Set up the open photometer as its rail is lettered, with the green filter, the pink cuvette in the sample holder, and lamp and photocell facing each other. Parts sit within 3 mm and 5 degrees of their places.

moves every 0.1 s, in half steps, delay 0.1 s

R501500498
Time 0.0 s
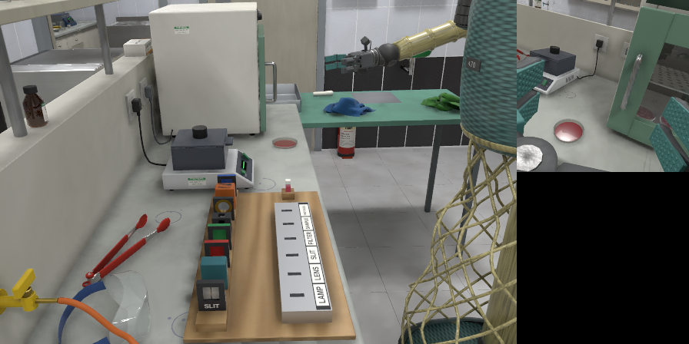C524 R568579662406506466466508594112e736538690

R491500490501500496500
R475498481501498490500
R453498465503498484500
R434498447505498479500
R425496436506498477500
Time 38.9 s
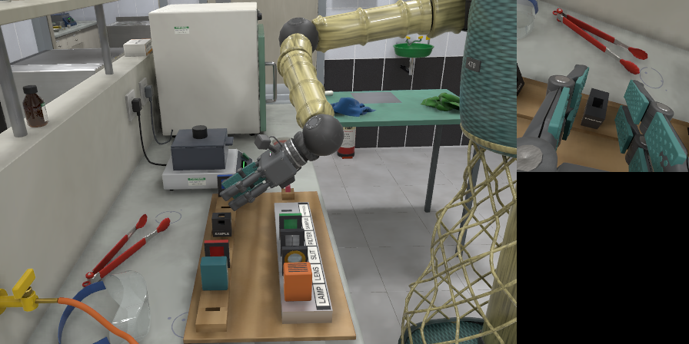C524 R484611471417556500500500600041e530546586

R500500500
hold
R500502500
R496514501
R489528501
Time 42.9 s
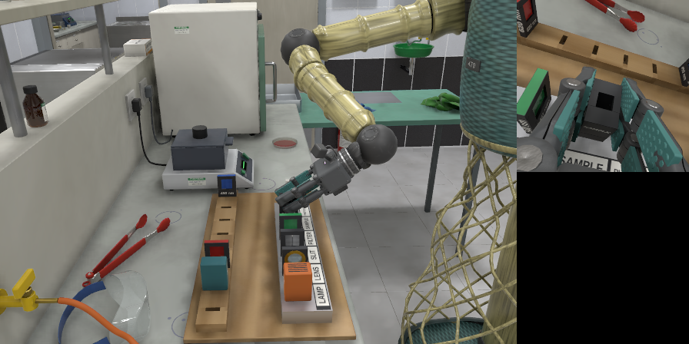C524 R515619476417556500500500600027e531553588

R499508497
R501512498
R502512501
R502510501
R500510500
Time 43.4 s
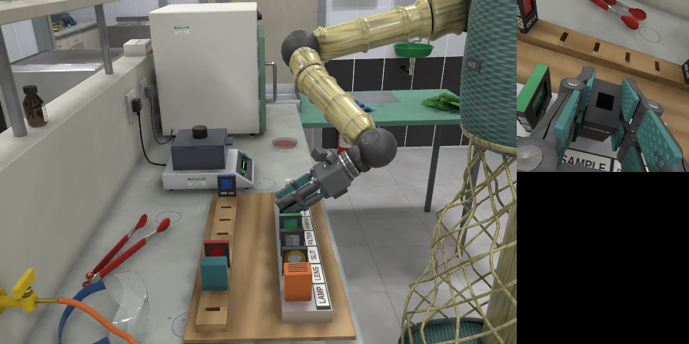C524 R515621476417556500500500600027e532554587

R501510498
R500510500
R500510500
R500510500
R500510500
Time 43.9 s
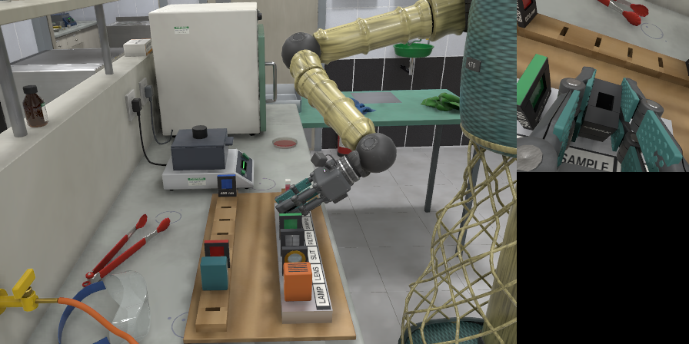C524 R515624476417556500500500600027e532556587

R500508500
hold
hold
R500500500500500500514
hold
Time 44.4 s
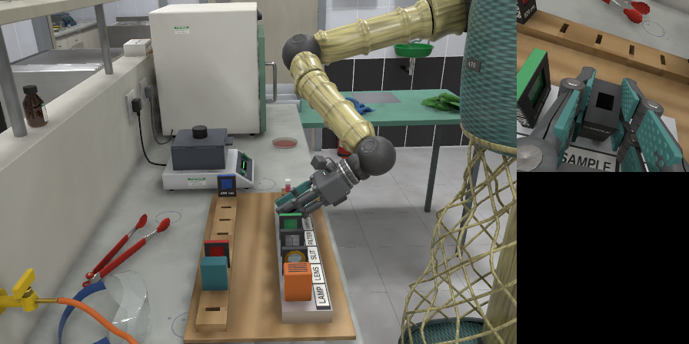C524 R515625476417556500500500600027e532557587

hold
hold
hold
hold
R500480500
R502456501
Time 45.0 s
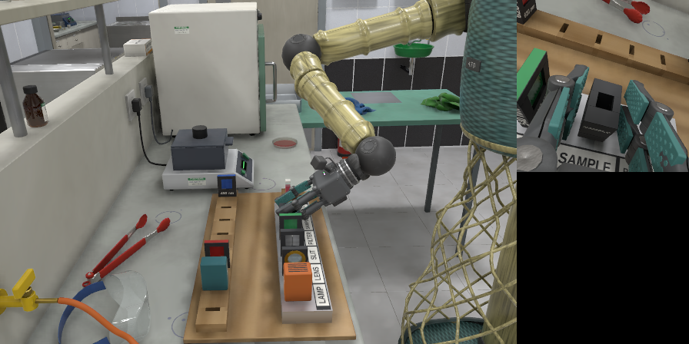C524 R515625476417556500500500600041e532557587

R502432507501500498500
R502418518
R505430546
R510456575
R512492595501500498500
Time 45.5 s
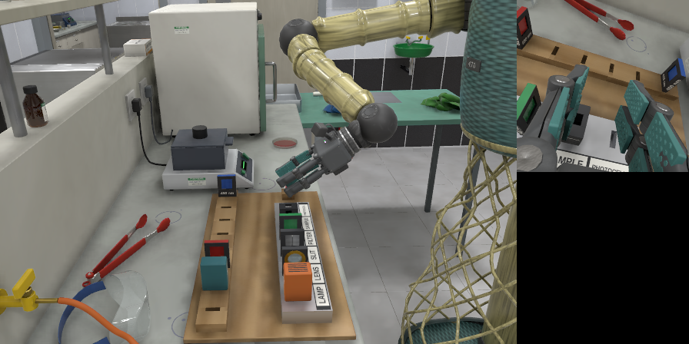C524 R516608483417556500499500600041e530547594

R512520599
R514534600501502498500
R513534596
R512532593
R511530584499500497500
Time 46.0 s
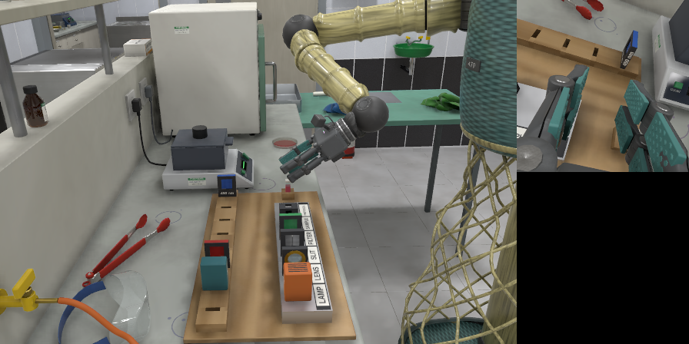C524 R519613510418557500500500600041e534546619

R509522565
R506514542
R502506518
hold
R500500500
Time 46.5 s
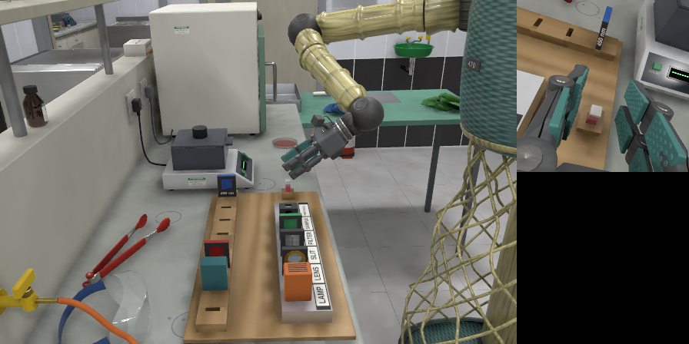C524 R521618523419558499499501600041e539547634

hold
R500500500
hold
R496510499500500500487
R490526499
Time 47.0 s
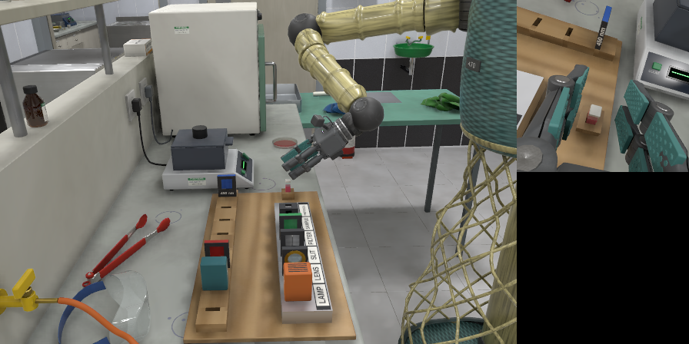C524 R521618523419558500500500600041e540547634

R487534500
R488530498
R492522499
hold
hold
